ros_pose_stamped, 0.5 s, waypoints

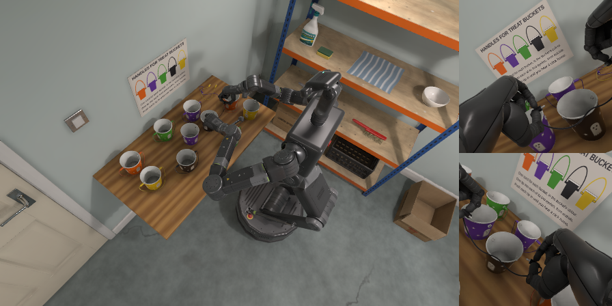R 527 -59 973, 15 24 -96, 93 28 22, 0, tips 19 36 107, 18 55 109, 7 45 63, -10 43 56, -22 42 51. L 513 112 972, 51 -17 -84, -85 4 -53, 0, tips 18 -35 106, 19 -55 108, 7 -45 63, -10 -43 56, -22 -42 51. Base. Camera -29 845 2143, 24 -46 -85, -83 -56 7
right_pose: {position: {x: 0.5270, y: -0.0588, z: 0.9731}, orientation: {x: -0.582, y: -0.801, z: -0.142, w: 0.011}}
right_gripper: {position: 0.0000}
right_thumb: {thumb_x: 0.0195, thumb_y: 0.0355, thumb_z: 0.1069}
right_index: {index_x: 0.0185, index_y: 0.0555, index_z: 0.1089}
right_middle: {middle_x: 0.0065, middle_y: 0.0454, middle_z: 0.0630}
right_ring: {ring_x: -0.0099, ring_y: 0.0428, ring_z: 0.0557}
right_little: {little_x: -0.0221, little_y: 0.0421, little_z: 0.0512}
left_pose: {position: {x: 0.5132, y: 0.1122, z: 0.9724}, orientation: {x: -0.647, y: 0.709, z: -0.244, w: 0.139}}
left_gripper: {position: 0.0003}
left_thumb: {thumb_x: 0.0176, thumb_y: -0.0347, thumb_z: 0.1064}
left_index: {index_x: 0.0188, index_y: -0.0546, index_z: 0.1077}
left_middle: {middle_x: 0.0067, middle_y: -0.0454, middle_z: 0.0628}
left_ring: {ring_x: -0.0098, ring_y: -0.0433, ring_z: 0.0557}
left_little: {little_x: -0.0218, little_y: -0.0416, little_z: 0.0508}
base: {forward: 0.0000, left: 0.0000, turn_left: 0.000}

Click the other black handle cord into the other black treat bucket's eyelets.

right_pose: {position: {x: 0.5755, y: -0.0502, z: 0.9131}, orientation: {x: -0.622, y: -0.770, z: -0.142, w: 0.005}}
right_thumb: {thumb_x: 0.0198, thumb_y: 0.0506, thumb_z: 0.0979}
right_index: {index_x: 0.0225, index_y: 0.0405, index_z: 0.0989}
right_middle: {middle_x: 0.0065, middle_y: 0.0455, middle_z: 0.0630}
right_ring: {ring_x: -0.0102, ring_y: 0.0422, ring_z: 0.0572}
right_little: {little_x: -0.0214, little_y: 0.0413, little_z: 0.0521}
left_pose: {position: {x: 0.5603, y: 0.1139, z: 0.9074}, orientation: {x: -0.693, y: 0.665, z: -0.227, w: 0.162}}
left_gripper: {position: 0.0000}
left_thumb: {thumb_x: 0.0184, thumb_y: -0.0417, thumb_z: 0.1029}
left_index: {index_x: 0.0207, index_y: -0.0467, index_z: 0.1028}
left_middle: {middle_x: 0.0067, middle_y: -0.0455, middle_z: 0.0628}
left_ring: {ring_x: -0.0099, ring_y: -0.0435, ring_z: 0.0555}
left_little: {little_x: -0.0214, little_y: -0.0416, little_z: 0.0508}
base: {forward: 0.0001, left: 0.0002, turn_left: 0.001}
